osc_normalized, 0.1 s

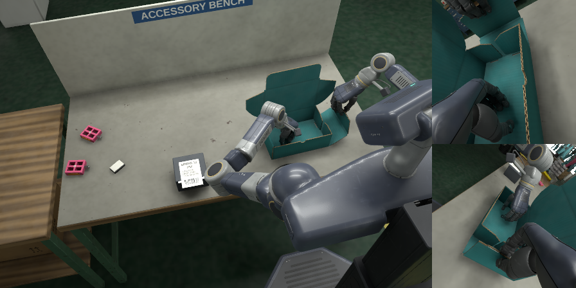R 509 -177 118, 0 -4 -100, 5 100 -4, 0, tips 15 38 125, 20 49 125, 5 51 124, -12 52 121, -28 53 110. L 503 44 20, -7 13 -99, -47 87 15, 24, tips 15 -27 124, 21 -66 125, 3 -67 125, -12 -67 121, -28 -69 109. Base. Camera -312 444 1172, 60 -8 -79, -22 -97 -6

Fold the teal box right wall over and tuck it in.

[0.000, 0.079, 0.034, -0.025, 0.008, 0.005, 1.00, 0.000, 0.000, 0.000, 0.000, 0.000, 0.000, 0.000, 0.000, 0.000, 0.000, 0.000, 0.000, 0.000, 0.000, 0.000, 0.000, 0.000, 0.000, 0.000, 0.000, 0.000, 0.23, 0.000, 0.000, 0.000, 0.000, 0.000, 0.000, 0.000, 0.000, 0.000, 0.000, 0.000, 0.000, 0.000, 0.000, 0.000, 0.000, 0.000, 0.000]
